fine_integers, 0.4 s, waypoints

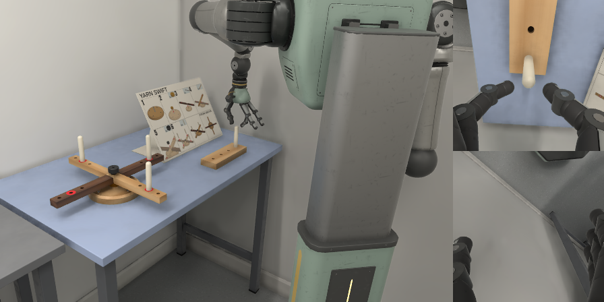R 366 -238 904, 1 0 -100, 0 100 0, 126, tips 0 -75 145, 23 74 147, 0 74 147, -23 74 147. L 620 126 964, 0 0 -100, 70 71 0, 32, tips 0 26 145, 23 -99 132, 0 -24 146, -23 -102 129. Base. Camera -853 467 1477, 90 -19 -39, -18 -98 5
36623,-23788,90436,22,31357,30,12610,0,-7532,14508,2303,7364,14674,0,7364,14674,-2303,7364,14674,62006,12561,96412,11891,29043,-14,3194,0,2568,14474,2303,-9926,13213,0,-2396,14627,-2303,-10219,12918,0,0,0

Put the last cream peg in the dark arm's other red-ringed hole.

36637,-23837,90418,0,31428,-7,12610,0,-7528,14510,2303,7360,14675,0,7360,14675,-2303,7360,14675,62014,12572,92918,11883,29028,-20,2574,0,2068,14474,2303,-10273,12860,0,-1996,14627,-2303,-10226,12909,10,1,0
